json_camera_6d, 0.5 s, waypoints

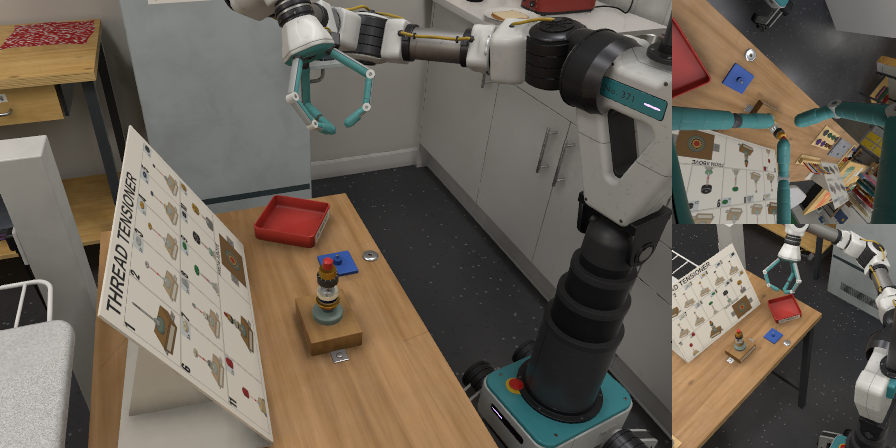R 10 -130 886, 35 94 8, 36 -6 -93, 27, tips 0 -19 167, 17 10 167, -17 10 167. Camera 640, 1 -81 -58
{"arm": {"position": [0.010, -0.130, 0.886], "rotation": [0.865, -0.349, 0.360, 0.364, -0.057, -0.930], "gripper": 0.027, "thumb": [0.000, -0.019, 0.167], "index": [0.017, 0.010, 0.167], "middle": [-0.017, 0.010, 0.167]}}

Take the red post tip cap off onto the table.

{"arm": {"position": [-0.002, -0.013, 0.775], "rotation": [0.702, -0.416, 0.578, 0.711, 0.362, -0.603], "gripper": 0.028, "thumb": [0.000, -0.020, 0.167], "index": [0.018, 0.010, 0.167], "middle": [-0.018, 0.010, 0.167]}}
